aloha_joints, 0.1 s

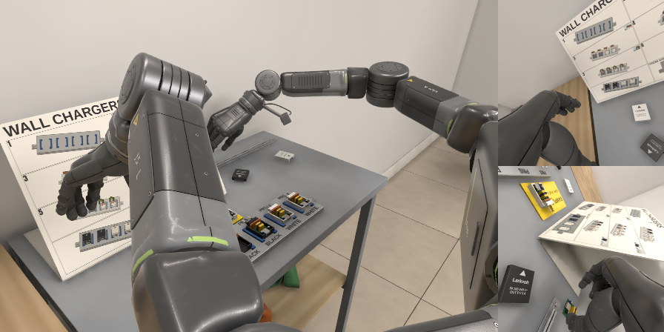R joints 105 45 -104 65 131 -44 -81, 686 -259 70, 46 -2 -89, 23 97 10, 26, tips 15 18 124, 15 75 125, 6 44 74, -10 40 66, -21 39 60. L joints 115 50 -85 97 76 -82 48, 568 238 208, 0 0 -100, -100 0 0, 96, tips 15 12 123, 21 -106 124, 4 -106 125, -13 -107 122, -28 -104 102. Torso joints 207. Base. Camera 232 551 525, 36 -80 -48, -91 -42 3
[2.008, 0.873, -1.478, 1.700, 1.334, -1.436, 0.833, 1.00, 0.015, 0.012, 0.123, 0.021, -0.106, 0.124, 0.004, -0.106, 0.125, -0.013, -0.107, 0.122, -0.028, -0.104, 0.102, 1.824, 0.781, -1.808, 1.132, 2.284, -0.763, -1.415, 0.28, 0.015, 0.018, 0.124, 0.015, 0.075, 0.125, 0.006, 0.044, 0.074, -0.010, 0.040, 0.066, -0.021, 0.039, 0.060, 0.207, 0.000, 0.000, 0.000]

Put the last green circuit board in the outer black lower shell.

[2.009, 0.874, -1.477, 1.701, 1.335, -1.436, 0.834, 1.00, 0.015, 0.012, 0.123, 0.021, -0.106, 0.124, 0.004, -0.106, 0.125, -0.013, -0.107, 0.122, -0.028, -0.104, 0.102, 1.721, 0.613, -1.696, 0.780, 2.359, -0.832, -1.651, 0.27, 0.015, 0.018, 0.124, 0.015, 0.075, 0.125, 0.006, 0.044, 0.075, -0.010, 0.040, 0.066, -0.021, 0.039, 0.059, 0.207, 0.000, 0.000, 0.000]
